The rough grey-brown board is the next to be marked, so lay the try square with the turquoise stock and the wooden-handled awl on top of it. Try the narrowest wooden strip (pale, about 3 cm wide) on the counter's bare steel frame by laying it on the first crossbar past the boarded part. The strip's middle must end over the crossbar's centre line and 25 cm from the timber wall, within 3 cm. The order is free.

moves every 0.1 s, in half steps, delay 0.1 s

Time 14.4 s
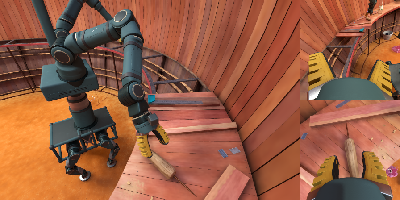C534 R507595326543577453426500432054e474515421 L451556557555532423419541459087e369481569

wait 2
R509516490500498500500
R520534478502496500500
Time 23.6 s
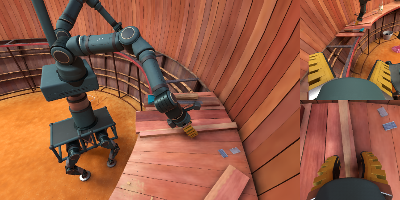C534 R546610363563577509514500401048e478531422 L451556557555532423419541459087e369481569

R500502500
R500500502500500500460
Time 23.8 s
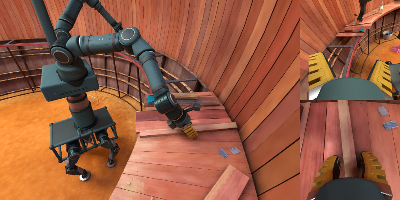C534 R546611363563577509514500401048e478531422 L451556557555532423419541459087e369481569

R500500502500500500460
R500500500500500500460
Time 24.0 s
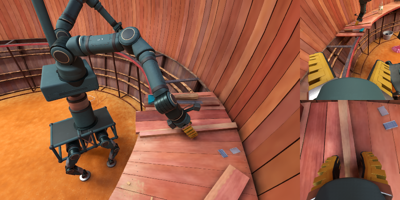C534 R546611363563577509514500401048e478531422 L451556557555532423419541459087e369481569

hold
hold
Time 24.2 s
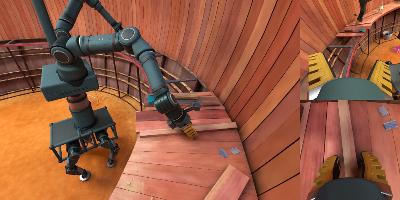C534 R546611363563577509514500401047e478531422 L451556557555532423419541459087e369481569

R500500500500500500461
hold
